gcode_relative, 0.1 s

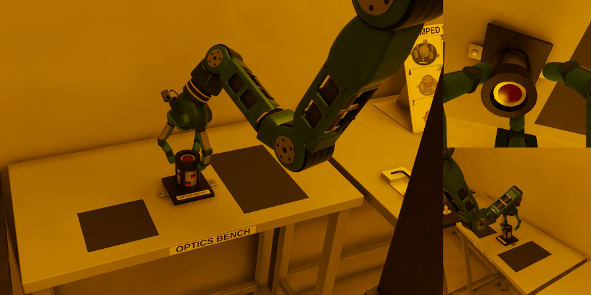R 498 85 939, 0 0 -100, -36 -93 0, 63, tips 0 -39 153, 34 20 153, -36 20 153. Camera -367 559 1601, 70 -46 -54, -52 -85 4

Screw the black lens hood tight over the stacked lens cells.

G91 G1 X-0.4 Y0.7 Z0.1 A0.0 B-0.1 C0.2 S57.5
M100 (middle) 0.9 -0.2 -0.8
